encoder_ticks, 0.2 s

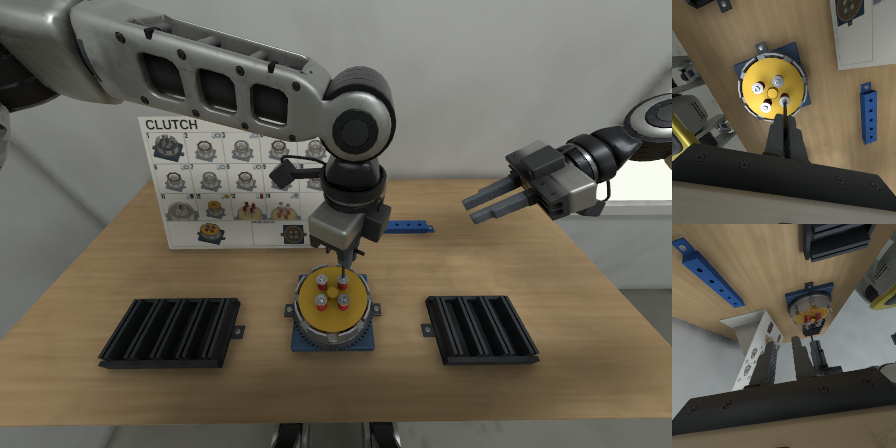R joints 80 78 -79 107 134 -70 111, 390 -230 1051, 0 77 -64, -100 0 0, 22. L joints 110 12 -100 112 106 -78 155, 318 -17 1020, 0 0 -100, 86 -51 0, 4. Torso joints 433. Base. Head 0 47. Camera 120 0 1305, 68 0 -73, 0 -100 0
2956,2941,1153,3270,3575,1255,3307,22,3301,2186,908,3319,3260,1164,3813,4,433,0,0,2048,2049,2583

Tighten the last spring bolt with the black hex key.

2956,2939,1153,3268,3574,1255,3307,22,3282,2189,914,3323,3243,1157,3693,0,433,0,0,2048,2049,2583
